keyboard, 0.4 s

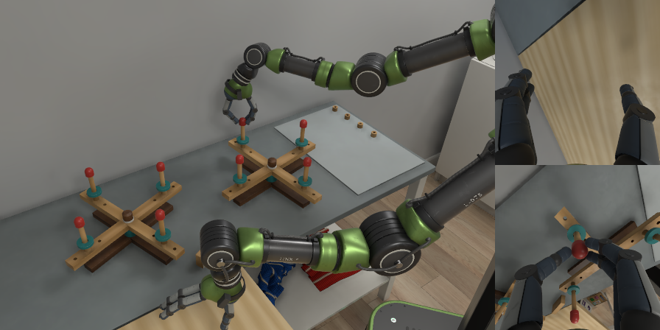R -16 845 1327, 9 100 1, 99 -9 11, 20, tips 0 -17 143, 12 20 146, -12 20 146. L -108 898 601, -53 85 -6, 84 53 9, 126, tips 0 75 145, 12 -74 147, -12 -74 147. Base. Camera 1033, 0 62 79, 100 -1 0

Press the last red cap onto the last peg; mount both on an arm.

R> d44 r65 s15 z39 thumb 0 -19 3 index 0 18 0 middle 0 17 1
